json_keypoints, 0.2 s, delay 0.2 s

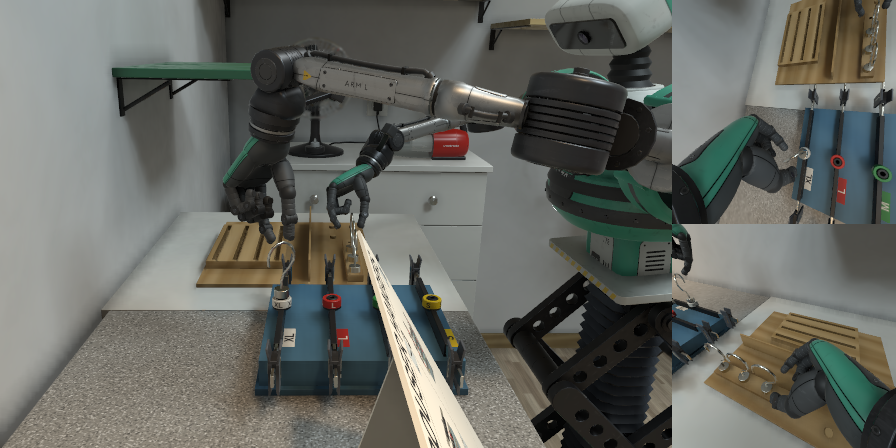R 474 -188 74, -7 57 -82, 99 12 0, 20, tips 15 22 124, 15 71 125, 7 44 74, -10 40 66, -21 39 60. L 598 188 176, -23 26 -94, -63 69 35, 15, tips 15 -26 124, 15 -68 125, 7 -44 74, -10 -41 66, -22 -39 60. Base. Camera 553 926 421, -4 -95 -30, -100 4 2
{"right": {"points": [482.5, -256.7, 172.1, 454.7, -190.4, 74.0, 494.3, -185.7, 74.0], "thumb": [15.3, 22.4, 124.5], "index": [15.4, 71.0, 125.5], "middle": [6.6, 43.6, 73.7], "ring": [-9.9, 40.1, 66.0], "little": [-21.1, 38.7, 59.7]}, "left": {"points": [625.6, 157.2, 288.9, 586.4, 200.7, 182.6, 608.6, 176.3, 170.3], "thumb": [14.9, -25.5, 124.4], "index": [15.3, -67.8, 125.2], "middle": [6.5, -43.7, 74.3], "ring": [-9.7, -40.5, 65.8], "little": [-21.6, -39.0, 59.8]}, "base": [0.0, 0.0, 0.000]}

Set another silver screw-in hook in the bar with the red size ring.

{"right": {"points": [482.3, -256.9, 172.3, 454.8, -190.6, 74.1, 494.2, -186.0, 74.2], "thumb": [15.5, 23.3, 124.0], "index": [15.4, 70.6, 125.1], "middle": [6.5, 43.7, 73.9], "ring": [-10.0, 40.7, 65.8], "little": [-20.8, 38.7, 59.6]}, "left": {"points": [638.2, 196.4, 295.9, 581.1, 187.4, 189.3, 614.1, 193.1, 177.1], "thumb": [15.1, -24.5, 124.5], "index": [15.2, -68.1, 125.2], "middle": [6.5, -43.6, 74.2], "ring": [-9.7, -40.6, 65.9], "little": [-21.4, -39.0, 59.9]}, "base": [0.0, 0.1, 0.000]}
